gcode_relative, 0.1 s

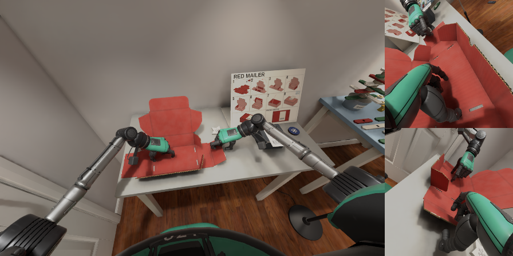R 446 -199 28, 1 23 -97, 6 97 23, 29, tips 16 16 107, 16 77 108, 6 44 75, -10 40 66, -21 39 60. L 443 76 16, 1 0 -100, -10 99 0, 47, tips 16 -5 123, 15 -91 124, 6 -43 74, -10 -40 66, -22 -39 60. Base. Head -8 46. Camera 95 -11 607, 66 -10 -75, -14 -99 1

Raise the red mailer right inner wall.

T1 G91 G1 X0.6 Y3.2 Z-5.8 A2.0 B0.0 C0.0 S28.4
T2 G91 G1 X0.0 Y0.0 Z0.0 A0.0 B0.0 C0.0 S32.1
T2 M100 (index) 1.0 0.1 0.1
